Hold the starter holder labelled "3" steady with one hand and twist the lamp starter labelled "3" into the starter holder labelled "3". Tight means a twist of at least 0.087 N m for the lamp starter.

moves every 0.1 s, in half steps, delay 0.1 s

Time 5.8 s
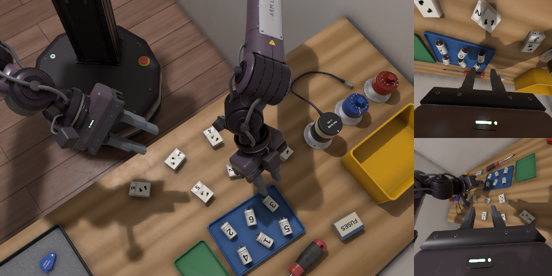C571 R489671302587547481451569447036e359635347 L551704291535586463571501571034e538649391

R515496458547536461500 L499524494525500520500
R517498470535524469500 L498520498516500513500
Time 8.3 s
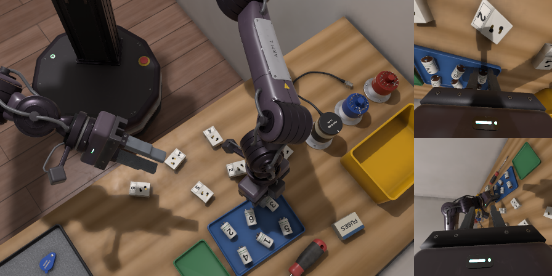C571 R493671294591532474463590479036e362648348 L552720288524594476571500570020e530653380

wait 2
L497470504498504498500
L498442502495508493500
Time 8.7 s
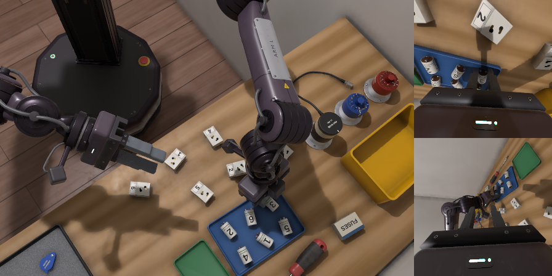C571 R493671294591532474463590479036e362648348 L552720288524594476571500570020e531653380

L501426496486522484500
L499422492478538474500
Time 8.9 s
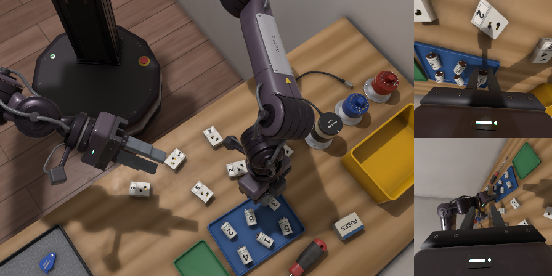C571 R493671294591532474463590479036e362648348 L552712287526592471575499566020e534651384

L491424495475550468500e544470572
L476428498475556464500e542460579
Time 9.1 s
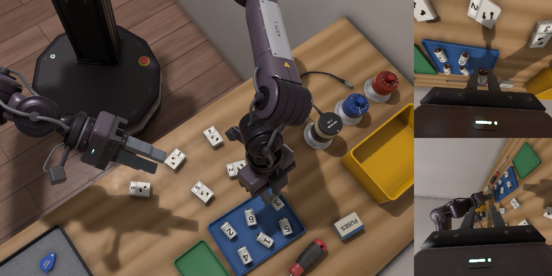C571 R493671294591532474463590479036e362648348 L552704286531586459585496553020e539647392

L454432509478560462500
L432436522480564462500
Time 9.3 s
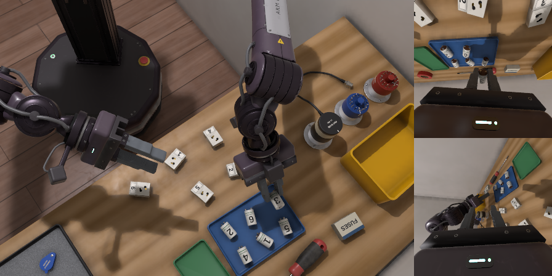C571 R493671295591532474463590479036e362648349 L549696286532577444593486534020e543642402

L410442533481566463500
L397450539483566465500
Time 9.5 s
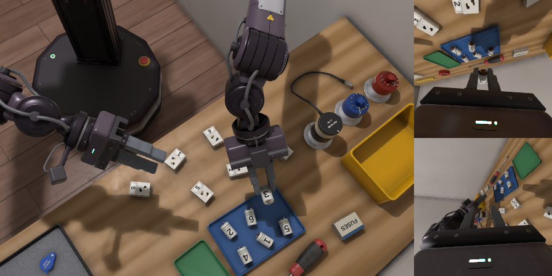C571 R493671295591532474463590479036e362648349 L541689289527568432596474512020e546634412

L388458541485564467500
L384466543486564470500
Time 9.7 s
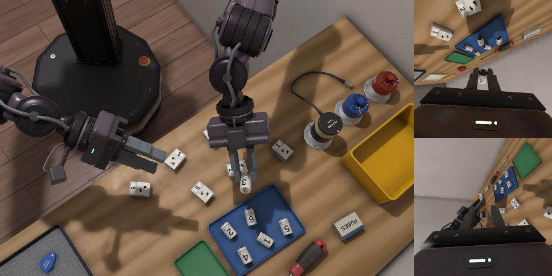C571 R493671295591532474463590479036e362648349 L529684294517561422592461490020e546626419

L382470542486562474500
L389474537485556479500e496474528
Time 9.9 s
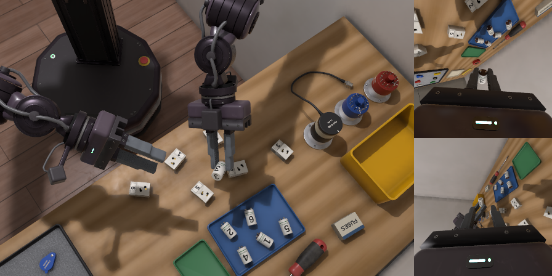C571 R493671295591532474463590479036e362648349 L516681298505555417582450471020e546620424

L416476517488540486500
L448476496493524493500
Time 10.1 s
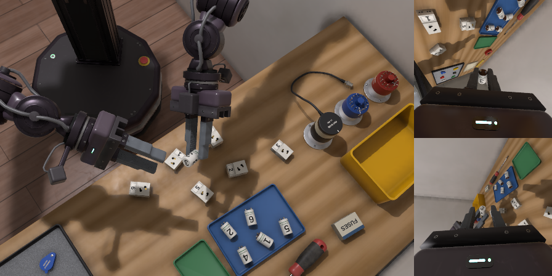C571 R493671295591532474463590479036e362648349 L504678302492551414571443459020e545619425

L473486492
hold
